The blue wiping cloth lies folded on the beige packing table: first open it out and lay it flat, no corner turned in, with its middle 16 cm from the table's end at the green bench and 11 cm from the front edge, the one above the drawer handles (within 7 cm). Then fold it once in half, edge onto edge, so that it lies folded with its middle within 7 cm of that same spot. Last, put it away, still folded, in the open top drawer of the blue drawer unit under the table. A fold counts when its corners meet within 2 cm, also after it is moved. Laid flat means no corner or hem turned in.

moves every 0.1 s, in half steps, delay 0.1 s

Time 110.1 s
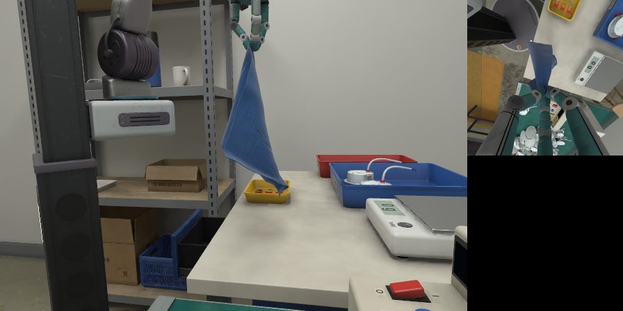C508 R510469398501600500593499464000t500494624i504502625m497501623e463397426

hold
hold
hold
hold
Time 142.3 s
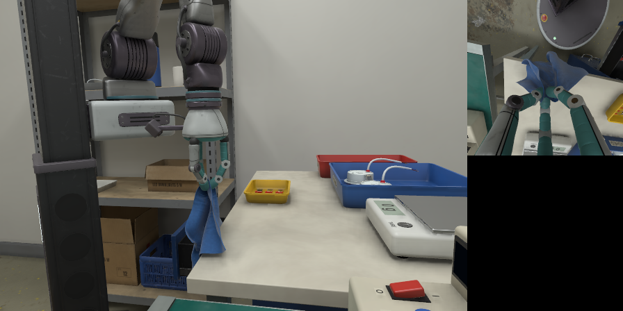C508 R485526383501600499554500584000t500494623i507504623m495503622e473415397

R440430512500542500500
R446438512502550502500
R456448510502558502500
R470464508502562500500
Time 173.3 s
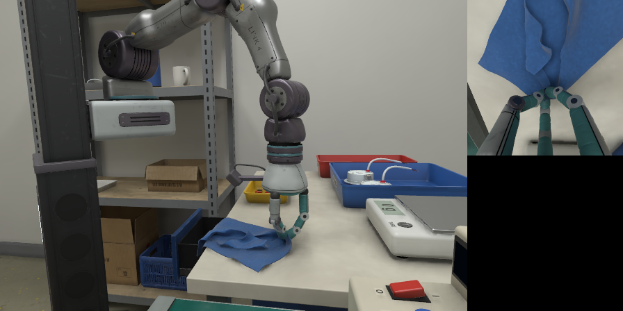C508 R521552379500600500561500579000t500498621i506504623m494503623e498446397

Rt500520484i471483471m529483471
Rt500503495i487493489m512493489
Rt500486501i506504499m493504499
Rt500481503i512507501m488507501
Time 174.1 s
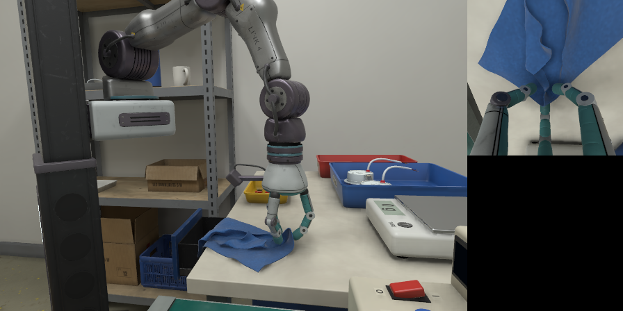C508 R521552379500600500561500579028t500478623i518510623m482510623e498446397

Rt500502500i499499500m501499500
hold
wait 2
R498472502t500491500i508504500m492504500
R496446504498506498500t500482500i516509500m484509500
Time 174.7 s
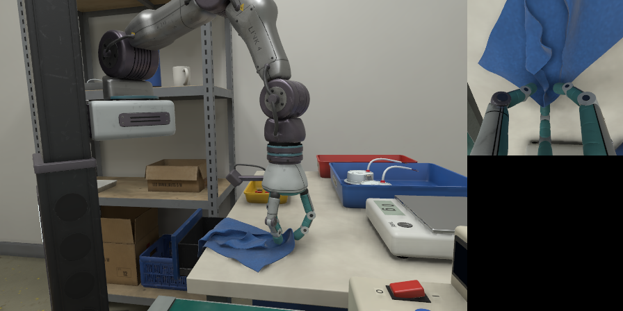C508 R521550379500600500561500579030t500478623i519511623m481511623e497445397

R484436516498522498500t500483500
R472444528498538496500
R466466534498548494500m495503500
R464488536498552494500
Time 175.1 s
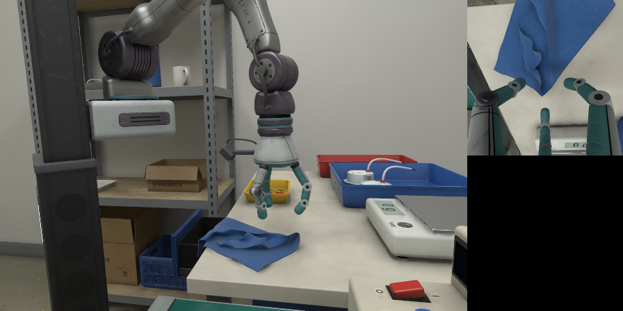C508 R517540383502600499574499567062t500462623i532519623m467519623e494435400

R464502536498554494500
R464506536500554494500
R464508536500552494500
R464506536500552494500
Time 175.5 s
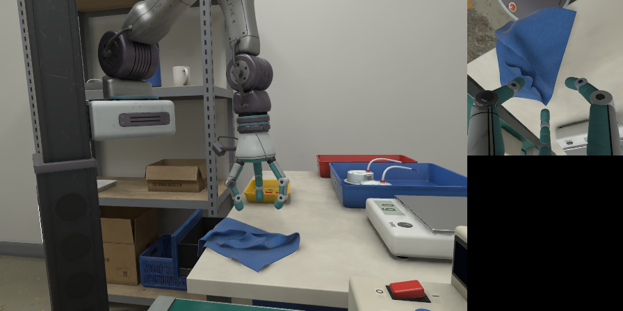C508 R509541391506600496595495531064t500461623i533519623m466519623e493429403

R464506536500552492500
R464506536500554492500
R462506536502554492500
R464506538502552492500
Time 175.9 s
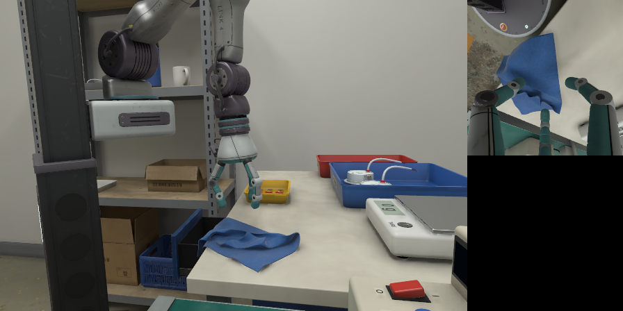C508 R502542398510599493599489493064t500461623i534519623m466520623e493428404

R464506538504552492500
R466506534504550492500
R472506528502542492500
R480504522502530494500
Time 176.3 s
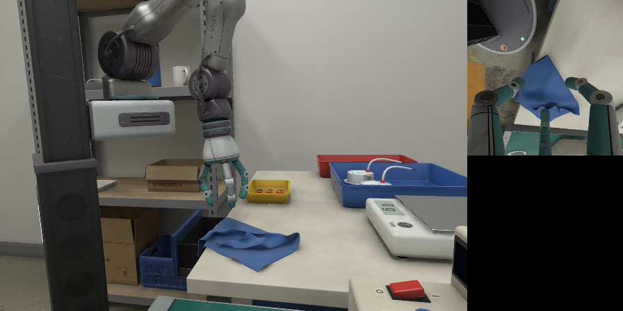C508 R496543404513599492592484463064t500461623i534519623m466520623e495430405

R490502512502516498500
hold
R500500502500500500500
hold
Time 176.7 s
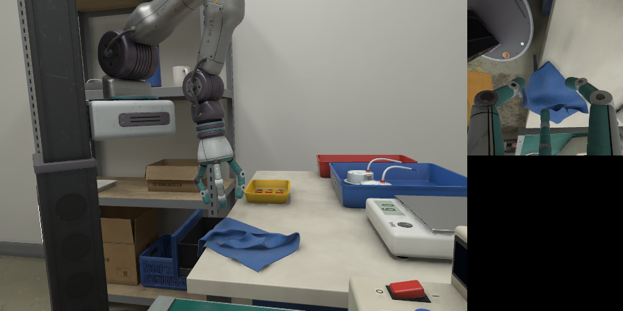C508 R494543406514599491587483454064t500461623i534519623m466520623e496432405

hold
R504516496496502492500t500494500i505503500m495503500
R506534490490502484500
R508550490486502478500i505503500
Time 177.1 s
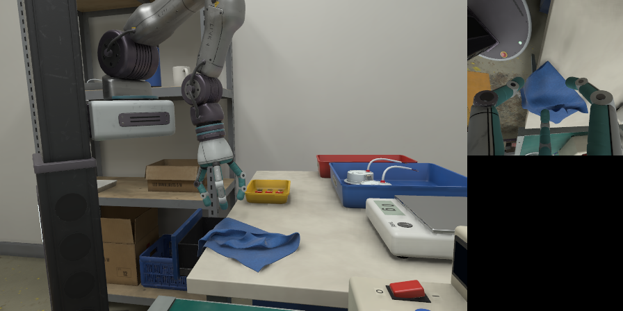C508 R494545406518598489586479454069t500459623i535520623m464521623e497433405

R508554492484502474500
R506546494484502474500
R506532494486502476500
R508516490486500480500
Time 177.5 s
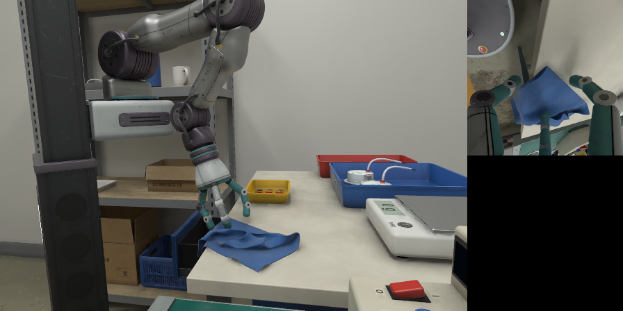C508 R496555404534592479580460456076t500455623i539522623m462522623e502452400

R510502486488500484500
R510490488494500494500
R510482492502500504500
R508478496506500510500
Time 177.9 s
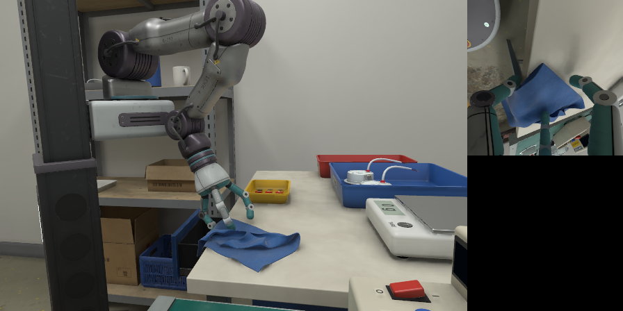C508 R498555401541587473577452458076t500455623i539522623m461522623e502459399

R508476500508500510500
R508478504506500508500
R510482504504500504500
R508490504
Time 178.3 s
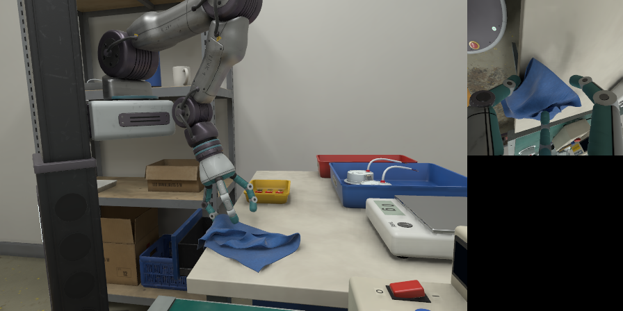C508 R500550401535591477580458456076t500455623i539522623m461522623e501449400

R504496502
hold
hold
R506502506504504500500
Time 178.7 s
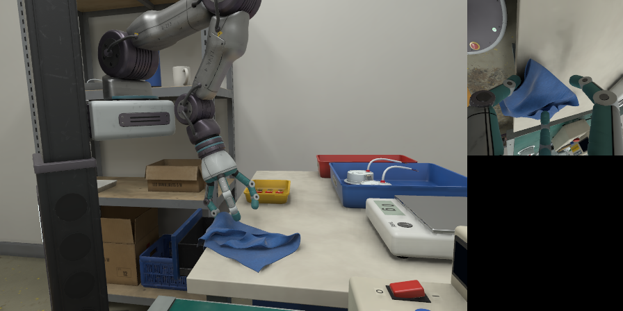C508 R500550402535591478580459456076t500455623i539522623m461522623e501446401

R512504510506508498500
R518504506506510498500
R518502500506512498500
R516496494506514498500
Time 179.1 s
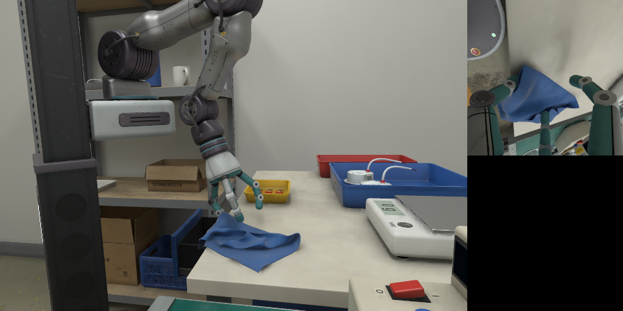C508 R503550403535591480577460450076t500455623i539522623m461522623e502446403

R510492494508518500500
R504492494508518502500
R502492494506514502500
R500494496504508500500
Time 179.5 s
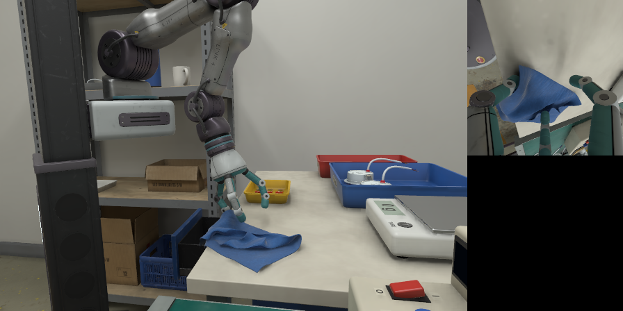C508 R505549401533593481570463440076t500455623i539522623m461522623e501442404

R500498500
hold
hold
hold
R500502502502500502500t500508500i494496500m506496500
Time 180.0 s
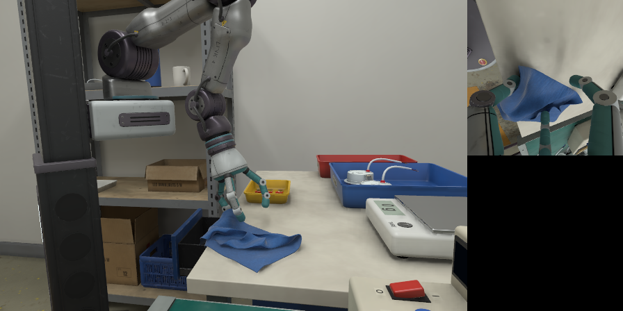C508 R505549401532593481569463438076t500455623i539522623m461522623e501441404

R498504502502500504500t500512500i489494500m511494500
R498504502504500506500t500512500
R496504504504500506500t500512500i490494500m510494500
R498504504504500506500t500512500i490494500m510494500
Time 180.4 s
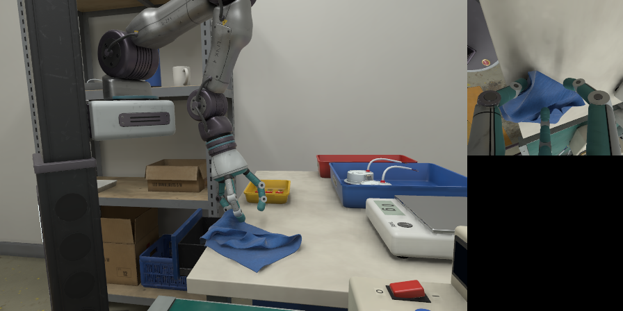C508 R504550402529594483570467437052t500468623i529517623m471516623e500441404

R498506504504498506500t500512500i490494500m510494500
R498504504504498506500t500504499i495497499m505497499
R496504504504500506500t500514494i482490492m517490492
R496504504t500504499i496498499m504498499
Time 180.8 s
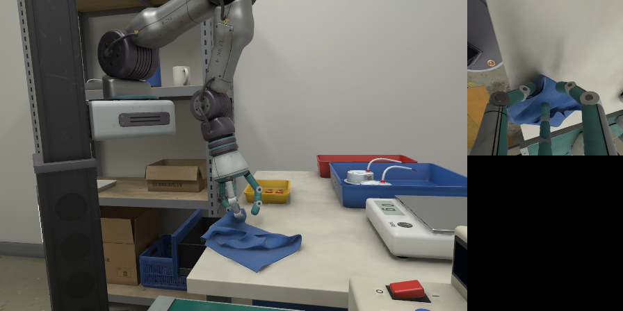C508 R504551402525596485572471436033t500477623i520512623m480512623e501441404

R496504504502500504500t500513495i485492493m514492493
R498504504504500506500t500494503i505503504m494503504
R498504504504500506500t500504499i494496498m506496498
R496504504504500506500t500493503i508504504m493504504
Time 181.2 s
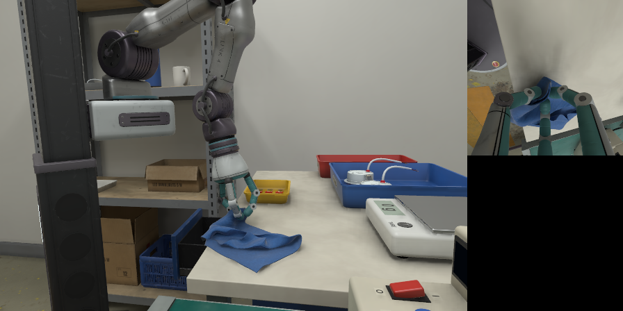C508 R503552403522597488572476435017t500484621i512507621m487507621e501441404

R496504504504500506500t500496502
R498502504504500506500m494504503
R498502504504500506500
R496504504504500506500
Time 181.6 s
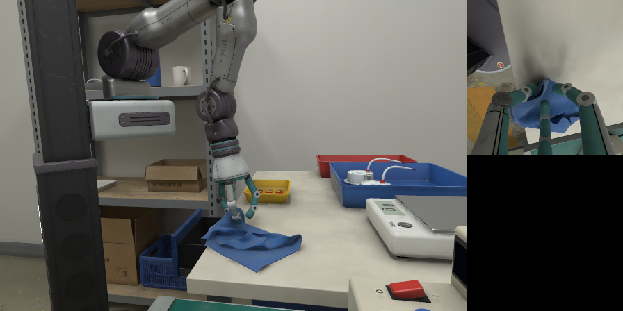C508 R502552404517598490573481435026t500480623i517510623m483510623e501440405

R496504504
R498502502502500502500
hold
hold
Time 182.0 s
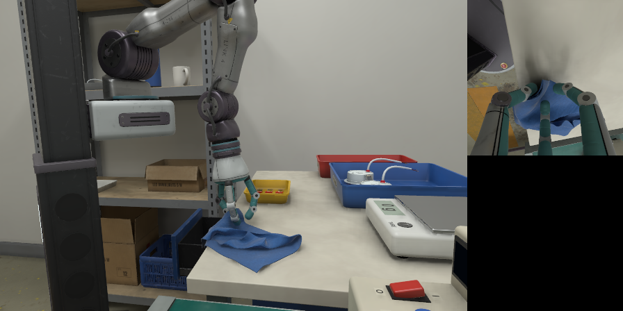C508 R502553404515598491574483435027t500480623i517510623m483510623e501441405

hold
R500502502504502504500t500505500i497498500m504498500
R500502502506506510500
R502504502508508512500t500505500m504498500
R502504502508508512500t500505500i496498500m504498500
